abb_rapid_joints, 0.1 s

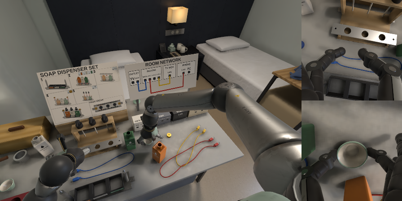R joints 75 29 -105 83 -61 -15 -139, 565 -158 811, 13 3 -99, 20 -98 0, 47, tips 0 -33 144, 23 80 145, 0 32 146, -23 84 143. L joints 5 32 -34 132 7 -87 133, 512 174 966, 65 5 -76, 10 -100 2, 22, tips 0 21 145, 23 -102 130, 0 -19 147, -23 -102 130. Torso joints 809. Base. Camera 134 -27 1541, 70 -24 -68, -33 -95 0
T_ROB_R: MoveAbsJ [75.4,29.2,-105.0,83.2,-60.6,-15.2,-139.2], vmax, fine, tool0;
T_ROB_R: g_MoveTo 47.1;
T_ROB_R: Set_thumb [0.0,-32.8,144.0];
T_ROB_R: Set_index [23.0,80.2,144.5];
T_ROB_R: Set_middle [0.0,32.1,146.3];
T_ROB_R: Set_ring [-23.0,84.2,143.1];
T_ROB_L: MoveAbsJ [4.6,31.7,-33.6,131.5,7.0,-87.0,132.8], vmax, fine, tool0;
T_ROB_L: g_MoveTo 21.9;
T_ROB_L: Set_thumb [0.0,20.6,144.7];
T_ROB_L: Set_index [23.0,-101.6,130.2];
T_ROB_L: Set_middle [0.0,-19.0,146.6];
T_ROB_L: Set_ring [-23.0,-101.6,130.2];
Set_torso [808.8];
Set_base [0.0,0.0,0.0];

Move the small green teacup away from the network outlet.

T_ROB_R: g_MoveTo 63.1;
T_ROB_R: Set_thumb [0.0,-42.8,144.0];
T_ROB_R: Set_index [23.0,93.2,136.5];
T_ROB_R: Set_middle [0.0,41.1,146.3];
T_ROB_R: Set_ring [-23.0,92.2,138.1];
T_ROB_L: g_MoveTo 22.2;
T_ROB_L: Set_thumb [0.0,21.5,144.7];
T_ROB_L: Set_index [23.0,-102.9,129.3];
T_ROB_L: Set_middle [0.0,-18.7,146.7];
T_ROB_L: Set_ring [-23.0,-102.9,129.3];
Set_base [0.1,-0.1,0.0];
